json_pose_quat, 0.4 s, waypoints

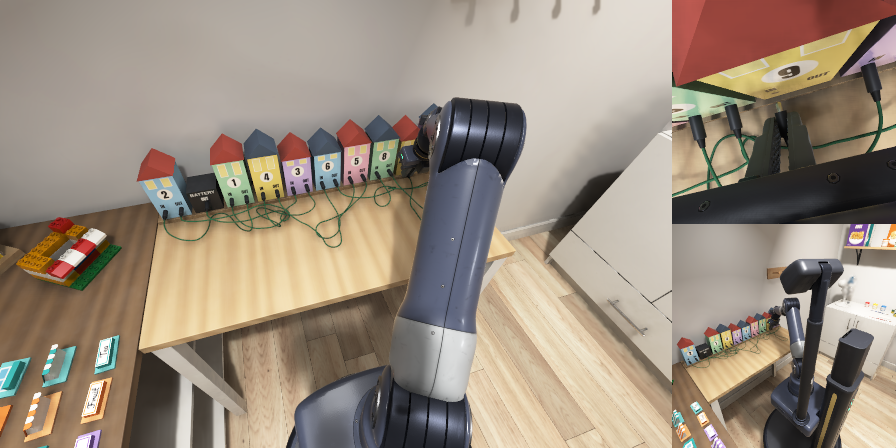R 637 -277 49, 43 0 -91, -1 -100 -1, 10. Base. Head -16 48. Camera 17 130 601, 64 -19 -74, -28 -96 0
{"arm": {"position": [0.637, -0.277, 0.049], "rotation": [0.003, -0.976, 0.004, -0.218], "gripper": 0.010}, "base": [0.000, 0.000, 0.000], "head": [-0.286, 0.833]}

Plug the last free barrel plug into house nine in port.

{"arm": {"position": [0.644, -0.277, 0.049], "rotation": [0.002, -0.975, 0.005, -0.221], "gripper": 0.000}}
